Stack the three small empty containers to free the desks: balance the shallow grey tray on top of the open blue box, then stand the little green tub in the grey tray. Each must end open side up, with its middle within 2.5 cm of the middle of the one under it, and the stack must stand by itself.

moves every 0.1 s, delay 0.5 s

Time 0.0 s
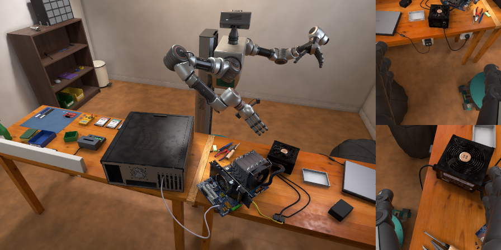C536 R600681503574567494494498400126t500425645i523574647m500574647r477574647e488600530 L695634603465556425412508547126t500576645i523426647m500426647r477426647e690660700

hold
R500493500
R500482500e497494511
R503475504501498499500e487515512
R501479502500499499500e478543510
R498484497500501501500e479553505
R498485496500501501500e487541502
R499484498e493524502
R500482500e497514501
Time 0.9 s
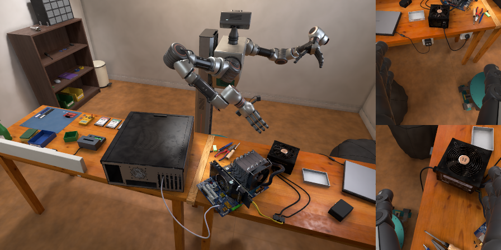C536 R601675504575566495495498400126t500425645i523574647m500574647r477574647e488598532 L695634603465556425412508547126t500576645i523426647m500426647r477426647e690660700

R501486500e499508499
R500494500
R500499500
hold
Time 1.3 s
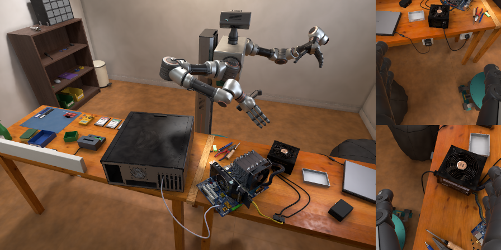C536 R600668503575566494494498400126t500425645i523574647m500574647r477574647e480616535 L695634603465556425412508547126t500576645i523426647m500426647r477426647e690660700

hold
B500500498
B500500492
B500500483
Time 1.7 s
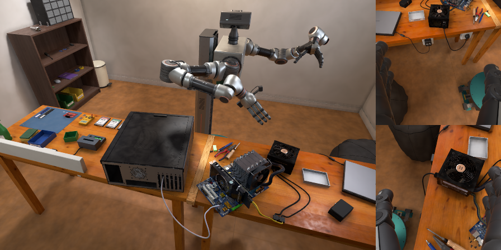C536 R600663503574567494494498400126t500425645i523574647m500574647r477574647e479620536 L695634603465556425412508547126t500576645i523426647m500426647r477426647e690660700

B500500474
B500500465
B500500457
B500500449
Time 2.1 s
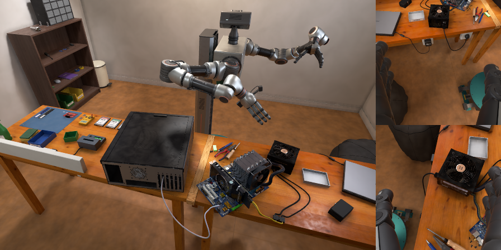C536 R600663503574567494494498400126t500425645i523574647m500574647r477574647e479620536 L695634602464556425413508548126t500576645i523426647m500426647r477426647e690660699

B500500442
B500500436
B500500431
B500500427
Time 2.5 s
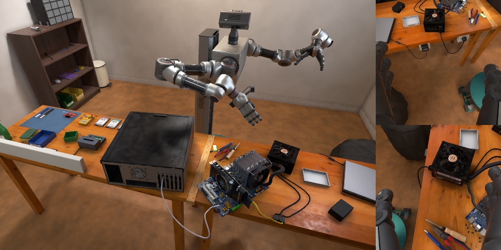C536 R588663501574567487485498401126t500425645i523574647m500574647r477574647e471620542 L691634591458556428417508555126t500576645i523426647m500426647r477426647e694660690

B500500424
B500500421
B500500419
B500500419
